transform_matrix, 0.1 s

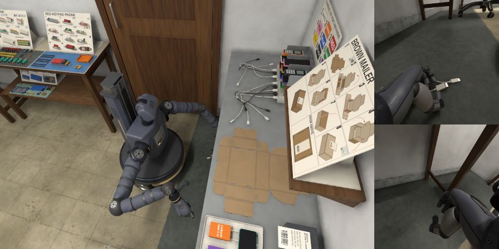R 499 -398 438, 24 24 -94, 71 -71 0, 13, tips 17 28 106, 17 67 108, 6 43 74, -10 40 66, -22 39 60. L 456 269 11, -39 -34 -86, -65 76 0, 13, tips 17 -27 107, 17 -67 108, 6 -43 74, -10 -40 66, -22 -39 59. Base. Camera 720 -806 1804, -27 58 -77, 93 35 -6
right matrix: 0.664 0.708 0.242 0.499 0.665 -0.706 0.243 -0.398 0.343 0.000 -0.939 0.438; gripper: 0.013; thumb: 0.017 0.028 0.106; index: 0.017 0.067 0.108; middle: 0.006 0.043 0.074; ring: -0.010 0.040 0.066; little: -0.022 0.039 0.060
left matrix: -0.648 -0.654 -0.389 0.456 -0.560 0.756 -0.338 0.269 0.516 -0.001 -0.857 0.011; gripper: 0.013; thumb: 0.017 -0.027 0.107; index: 0.017 -0.067 0.108; middle: 0.006 -0.043 0.074; ring: -0.010 -0.040 0.066; little: -0.022 -0.039 0.059
base: 0.000 0.000 0.000

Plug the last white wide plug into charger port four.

right thumb: 0.017 0.027 0.106; index: 0.017 0.068 0.107; little: -0.021 0.039 0.060
left matrix: -0.650 -0.654 -0.387 0.455 -0.561 0.756 -0.336 0.269 0.512 -0.001 -0.859 0.000; gripper: 0.014; thumb: 0.017 -0.026 0.107; little: -0.021 -0.039 0.059
